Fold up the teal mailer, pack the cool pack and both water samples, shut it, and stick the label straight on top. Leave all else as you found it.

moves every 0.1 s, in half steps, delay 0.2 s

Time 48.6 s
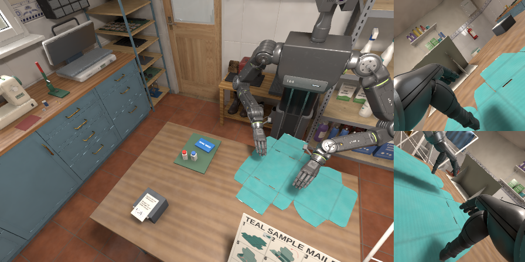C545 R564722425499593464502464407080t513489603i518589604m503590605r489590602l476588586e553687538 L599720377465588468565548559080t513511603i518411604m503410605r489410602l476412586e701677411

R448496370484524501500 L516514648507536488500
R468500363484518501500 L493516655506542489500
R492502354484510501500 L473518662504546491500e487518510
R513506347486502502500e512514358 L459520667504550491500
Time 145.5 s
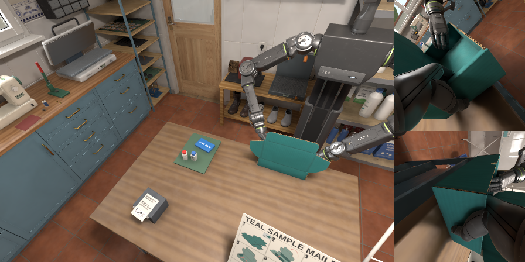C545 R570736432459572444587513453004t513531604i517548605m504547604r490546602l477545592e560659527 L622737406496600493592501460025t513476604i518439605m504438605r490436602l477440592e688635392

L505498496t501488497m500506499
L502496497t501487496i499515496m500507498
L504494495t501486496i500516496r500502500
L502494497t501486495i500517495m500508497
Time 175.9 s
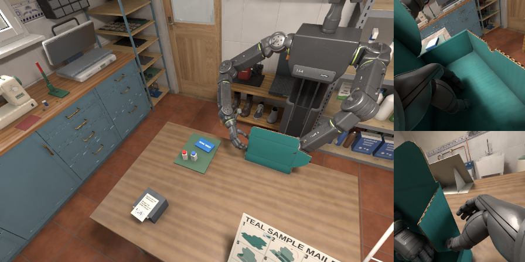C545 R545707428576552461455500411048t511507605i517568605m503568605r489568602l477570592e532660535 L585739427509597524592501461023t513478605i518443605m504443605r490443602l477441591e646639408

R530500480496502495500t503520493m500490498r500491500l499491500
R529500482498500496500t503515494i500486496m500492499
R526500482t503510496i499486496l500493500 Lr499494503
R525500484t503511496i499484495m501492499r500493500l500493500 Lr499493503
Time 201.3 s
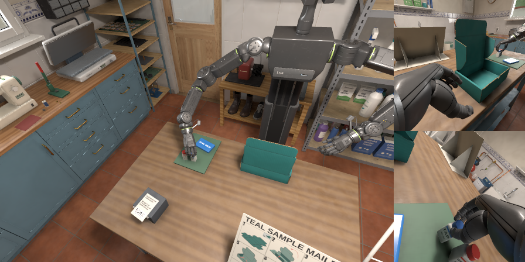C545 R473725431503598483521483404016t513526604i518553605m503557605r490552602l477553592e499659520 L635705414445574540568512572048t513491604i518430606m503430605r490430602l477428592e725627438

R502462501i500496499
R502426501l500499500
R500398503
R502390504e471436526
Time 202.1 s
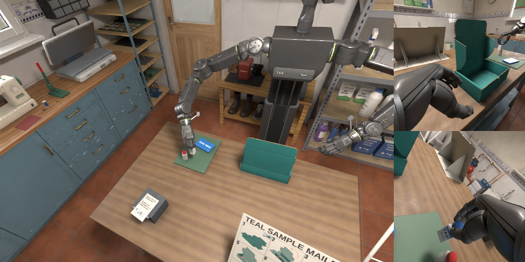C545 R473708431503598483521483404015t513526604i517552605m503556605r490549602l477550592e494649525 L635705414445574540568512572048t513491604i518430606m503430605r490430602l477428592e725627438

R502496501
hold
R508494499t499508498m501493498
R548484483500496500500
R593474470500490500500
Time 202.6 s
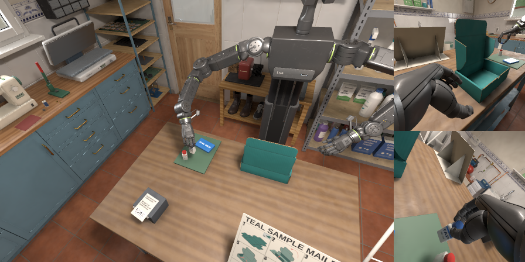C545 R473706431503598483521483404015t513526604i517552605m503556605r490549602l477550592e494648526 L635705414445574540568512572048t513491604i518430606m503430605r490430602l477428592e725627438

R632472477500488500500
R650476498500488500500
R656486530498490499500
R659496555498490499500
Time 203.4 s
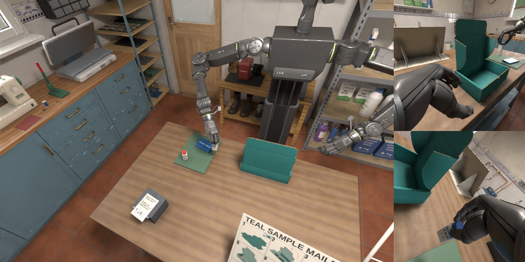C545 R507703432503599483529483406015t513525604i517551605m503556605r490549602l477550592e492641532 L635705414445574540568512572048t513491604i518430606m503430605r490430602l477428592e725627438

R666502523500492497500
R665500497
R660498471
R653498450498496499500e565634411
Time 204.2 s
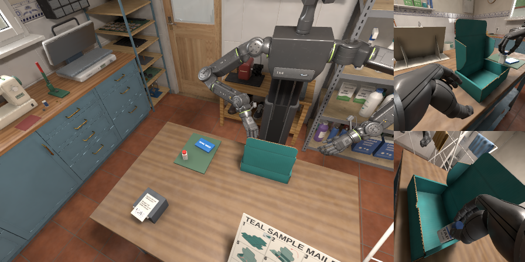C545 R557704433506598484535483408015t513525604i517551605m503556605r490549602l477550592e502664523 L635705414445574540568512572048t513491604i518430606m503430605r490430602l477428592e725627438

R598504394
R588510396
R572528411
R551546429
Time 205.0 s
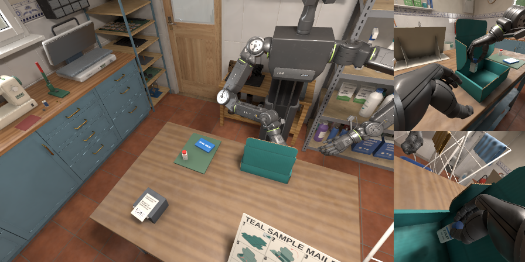C545 R584710404506599484535483408015t513525604i517551605m503556605r490549602l477550592e526681491 L636705414445574540568512572048t513491604i518430606m503430605r490430602l477428592e725627438

R494564498
R494550501
R496532502
hold
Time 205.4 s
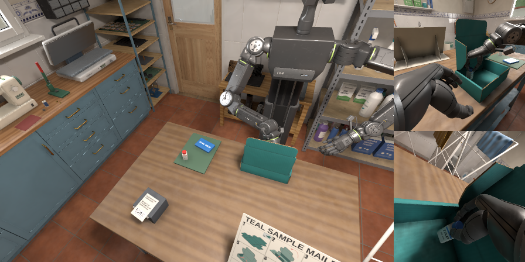C545 R584723401506599484535483408015t513525604i517551605m503556605r490549602l477550592e530683492 L636705414445574540568512572048t513491604i518430606m503430605r490430602l477428592e725627438

hold
hold
hold
Rt499505499i500499500m500497499
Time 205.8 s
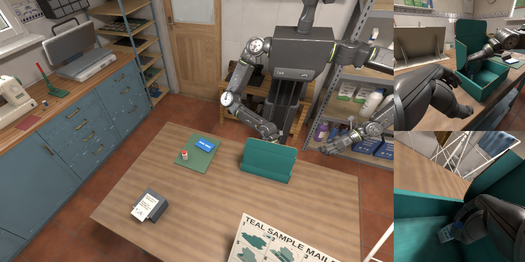C545 R584726401506598484535483408015t513526604i517551605m503556605r490549602l477550592e531684492 L636705414445574540568512572048t513491604i518430606m503430605r490430602l477428592e725627438

Rt500499500i500499500m500499500
Ri500501500m500501500r500501500l500501500
Rt500498500i500502500m500501500r500502500l500502500
Rt500498500i500503500m500502500r500503500l500503500
Rt500497500i500503500m500503500r500504500l500504500
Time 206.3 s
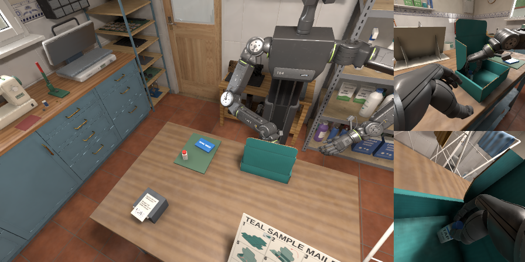C545 R584727401506598484535483408017t513524604i517552605m503557606r490549602l477551592e531684492 L636705414445574540568512572048t513491604i518430606m503430605r490430602l477428592e725627438

Rt500491500i500509500m500508499r500511500l500509500
Rt500491500i500510500m500508499l499514500
Rm500505500r500509500l500512500
Ri500504500m500501500r500506500
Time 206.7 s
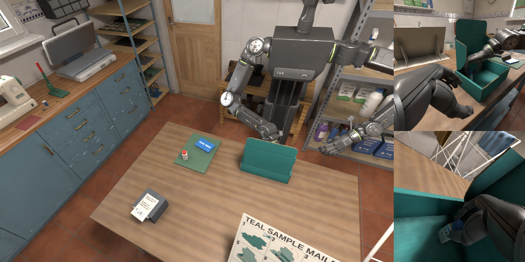C545 R584727401506598484535483408026t512520604i518557605m503561605r490555602l477556592e531684492 L636705414445574540568512572048t513491604i518430606m503430605r490430602l477428592e725627438

Rl500503499
hold
hold
hold
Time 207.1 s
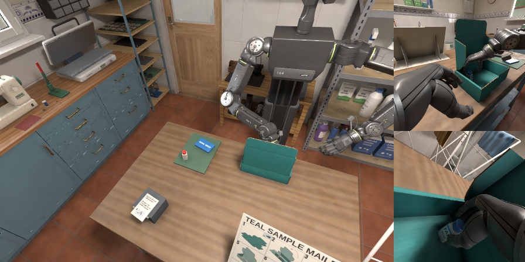C545 R584727401506598484535483408039t512514604i518565605m503566605r490565602l477567592e531684492 L636705414445574540568512572048t513491604i518430606m503430605r490430602l477428592e725627438

Ri500501500
hold
R500480507
R499448514
R488426536t500495500i500504500m500504500r500505500l500504500
R468426566e443478539
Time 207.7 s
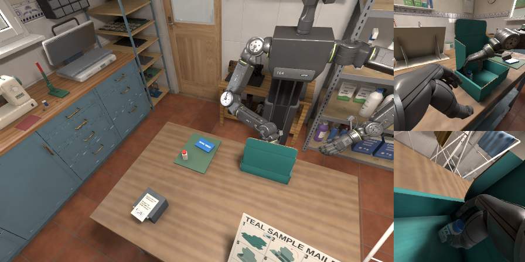C545 R584726402506598484535483408039t512513604i518565605m503566605r490565602l477568591e531684493 L636705414445574540568512572048t513491604i518430606m503430605r490430602l477428592e725627438

R443440595
R418456619
R398468628
R383476625502502501500
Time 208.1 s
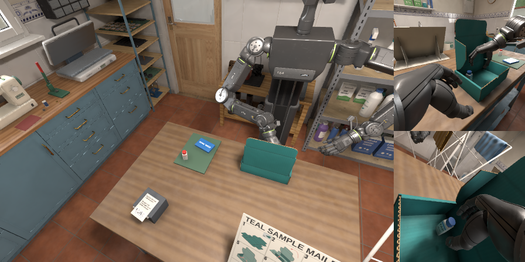C545 R579715411506598483535482408047t512509604i518569605m503569605r490570602l477572591e524682498 L636705414445573540568512572048t513491604i518430606m503430605r490430602l477428592e725627438

R370482612504502501500
R356488597504502501500
R345490579506502502500
R339492561506504502500
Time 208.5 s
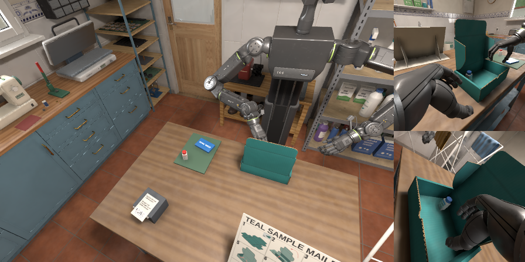C545 R561711430506599484534483408048t512509604i518569605m503570605r490570602l477572591e508672517 L636705414445574540568512572048t513491604i518430606m503430605r490430602l477428592e725627438

R334492540506506502500
R332492516506506502500
R330490492504506501500
R331490468503506502500
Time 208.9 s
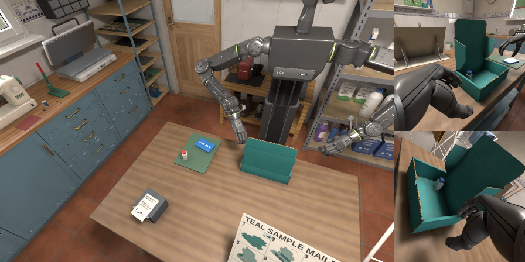C545 R537710439505599487533486407048t512509604i518569605m503570605r490570602l477572591e496653531 L635705414445574540568512572048t513491604i518430606m503430605r490430602l477428592e725627438

R331490452503508502500
R332492441505508504500
R335492440
R338494445502506501500
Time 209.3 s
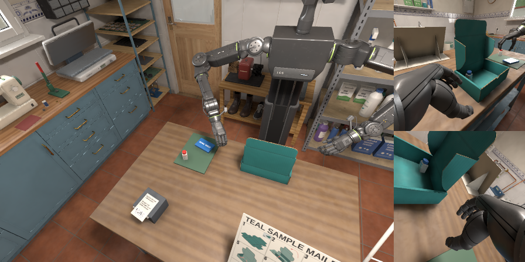C545 R510710435503599489530489405048t512509604i518569605m503570605r490570602l477572591e493643531 L635705414445574540568512572048t513491604i518430606m503430605r490430602l477428592e725627438

R341500465500508500500
R344506490496510499500
R347514517491512498500
R349520544487514498500
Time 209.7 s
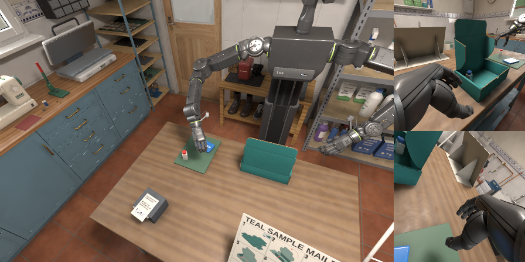C545 R484709427503600491527490404048t512509604i518569605m503570605r490570602l477572591e493647523 L635705414445574540568512572048t513491604i518430606m503430605r490430602l477428592e725627438

R375522549487512498500
R420516540490510500500
hold
hold
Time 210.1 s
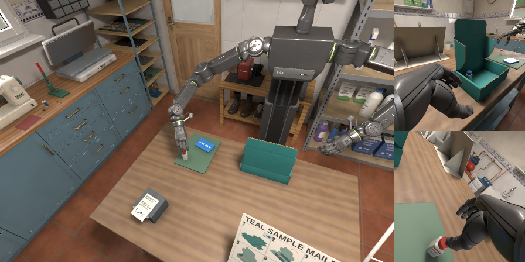C545 R462712432504599484520484403048t512509604i518569605m503570605r490570602l477572591e495652519 L635705414445574540568512572048t513491604i518430606m503430605r490430602l477428592e725627438

R499502504
hold
hold
hold
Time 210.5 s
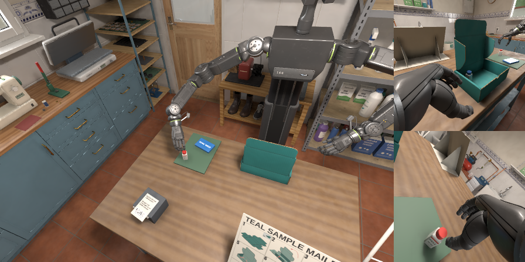C545 R459712434503598483518482403048t512509604i518569605m503570605r490570602l477572591e496653519 L635705414445574540568512572048t513491604i518430606m503430605r490430602l477428592e725627438

R507530500t500504500i500499500r500498500l500498500
R510558500t501509500i500496500m500498500
R511572498t500503500i500499500m501500500
R508566499t500499500m500498500
R506544499
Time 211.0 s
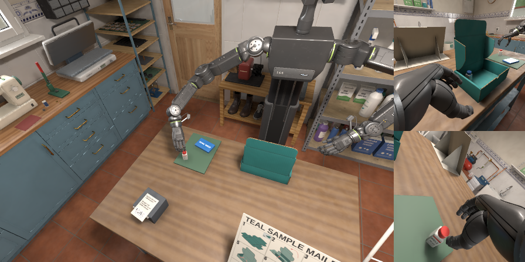C545 R459716434503598483518482403044t512512604i518568605m503569605r490569602l477570591e496655517 L635705414445574540568512572048t513491604i518430606m503430605r490430602l477428592e725627438

hold
R503508502
Rt500502500i500497500m500498500r500497500l500496500
Rt500508500i500491500m500492500r500492500l500490500
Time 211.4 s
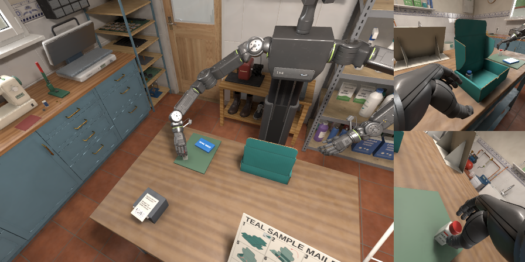C545 R460725433503598483518482403043t512512604i518568605m503568605r490568602l477570591e499659513 L635705414445574540568512572048t513491604i518430606m503430605r490430602l477428592e725627438

Rt500512500i500488500m500489500r500488500l500487500
Rt500511500i500489500m500489500r500488500l500487500
Rt500510500i500489500m500488500r500488500
Rt500501500i500499500m501500500r500495500l500497500
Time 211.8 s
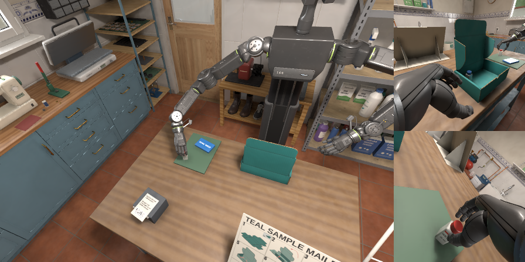C545 R460725433503598483518483403030t512518604i518560605m503561605r490561602l477561591e499659513 L635705414445574540568512572048t513491604i518430606m503430605r490430602l477428592e725627438

Rt500503498i500500499m500500499
Rt501509497i500499499
Rt501510497i500497499m500498499
Ri500495499m500495499r500499500l500499500
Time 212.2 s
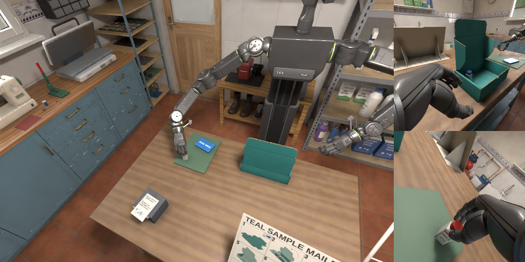C545 R460725433503598483518483403020t513522604i518554605m503556605r490551602l477554591e499659513 L635705414445574540568512572048t513491604i518430606m503430605r490430602l477428592e725627438

Rt500504499i500496499r500498500l500498500
hold
R500492503m501496499
R500462503t500506499l500499500e485476516
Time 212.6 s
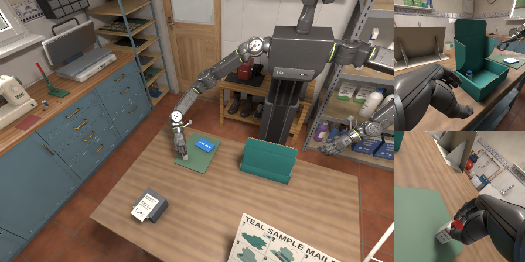C545 R460725433503598483518483403017t513525603i518554605m503556605r490551602l477553591e499659513 L635705414445574540568512572048t513491604i518430606m503430605r490430602l477428592e725627438

R500426503e473456532
R500396503
R503390502
R505416504t500509498i499496499m500496498r500499500
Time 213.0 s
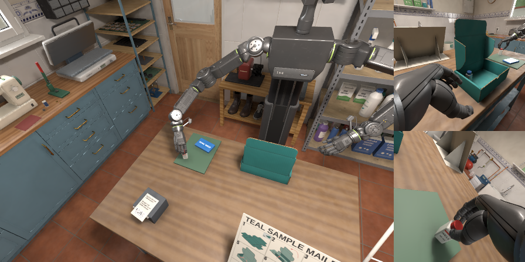C545 R460721433503598483518483403018t513524604i518553605m504555605r490550602l477551591e498657516 L635705414445574540568512572048t513491604i518430606m503430605r490430602l477428592e725627438

R503450502t500510497m500495498
R503478502
Ri500495499
hold
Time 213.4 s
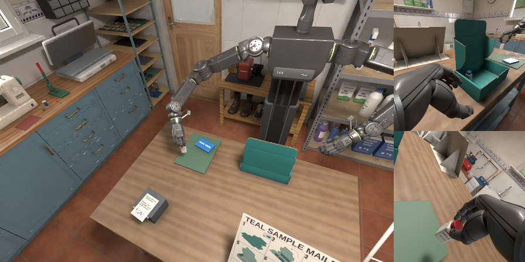C545 R460707434502599483518483403017t513524604i518553605m503555605r490549602l477551591e494649521 L635705414445574540568512572048t513491604i518430606m503430605r490430602l477428592e725627438

hold
hold
Rt500506499i500498500m500496499
R526492489500496500500
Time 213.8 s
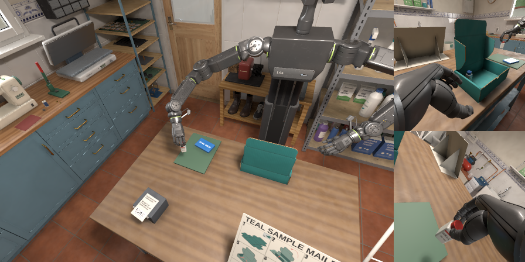C545 R460706434503598483518483403017t513524604i518553605m503555605r490549602l477551591e494649522 L635705414445574540568512572048t513491604i518430606m503430605r490430602l477428592e725627438

R569484472500492500500
R613476460500488500500t500508499i499496499m500495499r500499500l500499500
R642474462500488500500
R654478481498488499500t500509498
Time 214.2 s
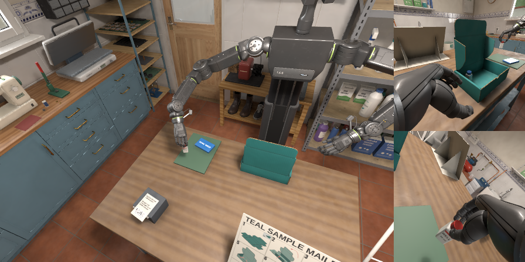C545 R465705431503599483521483404018t513524604i518553605m503555605r490549602l477551591e494648522 L635705414445574540568512572048t513491604i518430606m503430605r490430602l477428592e725627438

R658486506498490499500t500511497i500495499m501495498
R659494532500490497500t500512496i500495498
R660500551500490497500
R661502562500492497500t500511497m500494498
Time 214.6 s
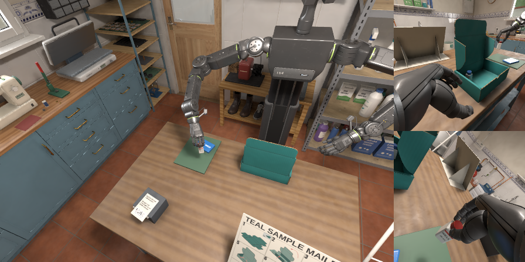C545 R488702428503599483526483405017t513524605i518553605m503555606r490548602l477550591e493645526 L635705414445574540568512572048t513491604i518430606m503430605r490430602l477428592e725627438

R663506566500492497500
R663504560500492497500
R664504549500492497500
R663502530500492497500e511544488
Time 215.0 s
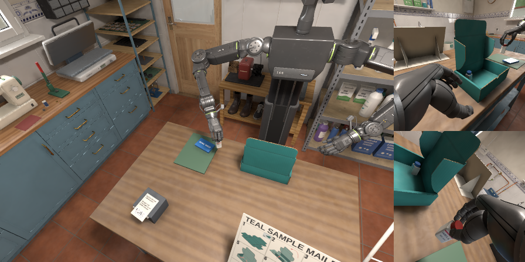C545 R512703436504599484530483406017t513524604i518553605m503555606r490548602l477550591e492639533 L635705414445574540568512572048t513491604i518430606m503430605r490430602l477428592e725627438

R662500507
R660498483498496499500
R658498464498496499500
R653498450
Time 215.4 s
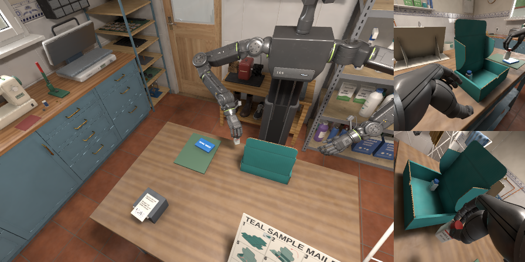C545 R538704440505599484533483407017t513524604i518553605m503555606r490548602l477550591e493644533 L635705414445574540568512572048t513491604i518430606m503430605r490430602l477428592e725627438

R646498442
R639498435
R633498430
R624502428
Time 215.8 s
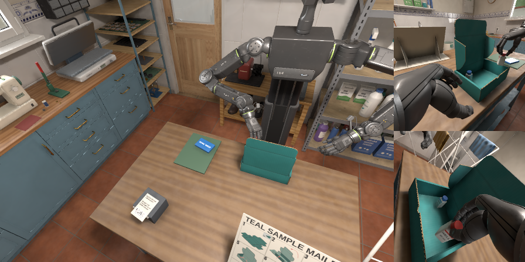C545 R561704432506599484535483408017t513524604i518553605m503555606r490548602l477550591e502664521 L635705414445574540568512572048t513491604i518430606m503430605r490430602l477428592e725627438

R617508431e593558397
R600522438
R577540448
R547560461
